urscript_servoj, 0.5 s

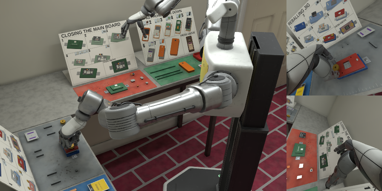R joints 9 135 -31 134 75 -19 57, 483 -475 241, 0 0 -100, 100 0 0, 104, tips 9 -10 133, 25 112 135, 7 113 135, -11 113 131. L joints 81 54 -100 109 50 -81 127, 681 234 50, 1 -2 -100, -74 -68 1, 13, tips 15 -30 134, 18 -71 135, 7 -47 74, -11 -44 65. Torso joints 670. Base. Camera 278 1295 1096, 7 -81 -58, -100 -9 1
servoj([0.1652, 2.3510, -0.5355, 2.3463, 1.3122, -0.3328, 0.9944]) # right
rq_move(0) # right
set_thumb([0.009, -0.010, 0.133]) # right
set_index([0.025, 0.112, 0.135]) # right
set_middle([0.007, 0.113, 0.135]) # right
set_ring([-0.011, 0.113, 0.131]) # right
servoj([1.4219, 0.9403, -1.7390, 1.9095, 0.8722, -1.4077, 2.2139]) # left
rq_move(224) # left
set_thumb([0.015, -0.030, 0.134]) # left
set_index([0.018, -0.071, 0.135]) # left
set_middle([0.007, -0.047, 0.074]) # left
set_ring([-0.011, -0.044, 0.065]) # left
set_torso([0.670])
set_base([0.000, 0.000, 0.0000])

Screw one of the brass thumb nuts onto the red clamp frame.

servoj([0.1711, 2.3602, -0.5390, 2.3508, 1.3207, -0.3283, 0.9916]) # right
servoj([1.4273, 0.8030, -1.6518, 1.7432, 1.1519, -1.6952, 2.5669]) # left
rq_move(255) # left
set_thumb([0.017, -0.042, 0.132]) # left
set_index([0.017, -0.063, 0.134]) # left
set_middle([0.007, -0.047, 0.079]) # left
set_ring([-0.011, -0.043, 0.070]) # left
set_torso([0.669])
set_base([0.000, 0.000, -0.0002])
